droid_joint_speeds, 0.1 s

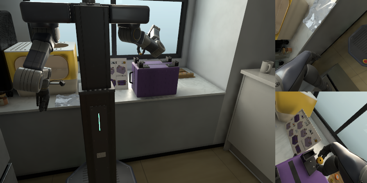R joints 53 68 -45 50 72 -80 -46, 598 -445 1020, 0 4 -100, 87 49 2, 20, tips 15 30 124, 23 65 125, 5 65 125, -10 43 56, -22 42 51. L joints -13 -57 17 129 0 -63 -1, 128 305 812, -44 26 -86, -90 -4 44, 96, tips 15 12 123, 21 -106 124, 4 -106 125, -13 -107 122, -28 -104 102. Torso joints 637. Base. Camera -968 48 1392, 87 -26 -41, -27 -96 3

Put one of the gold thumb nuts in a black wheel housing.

[0.04, -0.12, 0.00, -0.04, -0.06, 0.11, -0.06, 0.95, 0.000, 0.000, 0.000, 0.000, 0.000, 0.000, 0.000, 0.000, 0.000, 0.000, 0.000, 0.000, 0.000, 0.000, 0.000, 0.00, 0.00, 0.00, 0.00, 0.01, 0.00, 0.00, 0.00, 0.000, 0.000, 0.000, 0.000, 0.000, 0.000, 0.000, 0.000, 0.000, 0.000, 0.000, 0.000, 0.000, 0.000, 0.000, 0.000, 0.000, 0.000, 0.00]
